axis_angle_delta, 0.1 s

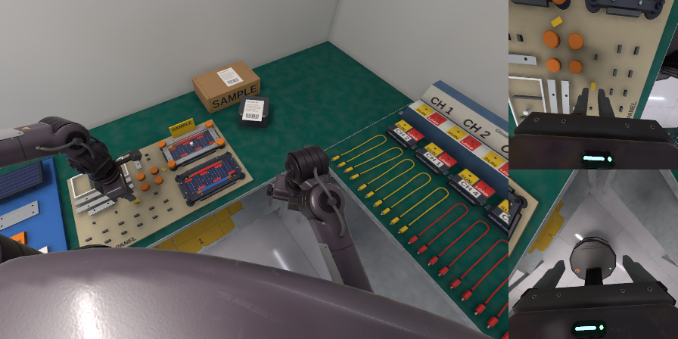R 374 -33 142, 0 0 -100, 0 -100 0, 110. L 335 469 69, 0 0 -100, -72 -69 0, 17. Camera 121 18 719, 51 11 -85, 21 -98 0

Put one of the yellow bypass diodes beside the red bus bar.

right position: 0.0 0.0 0.0; rotation: 0.32 -0.08 -0.94 0.1
left position: -0.1 0.0 -1.0
